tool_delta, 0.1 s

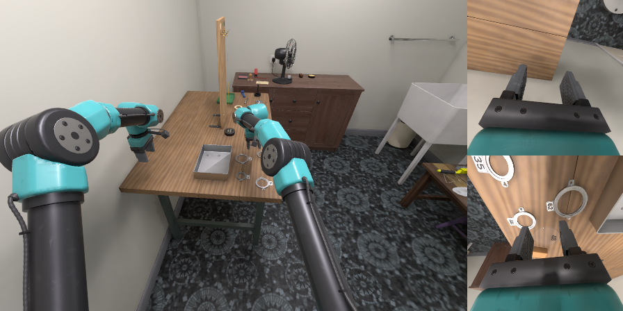R 104 602 819, -1 100 8, -100 0 -7, 47. L -372 526 654, 0 100 1, -9 1 -100, 60. Camera 692, 0 63 77, 100 0 0

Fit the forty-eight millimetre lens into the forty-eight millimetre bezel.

R492461513500498500496 L500500500
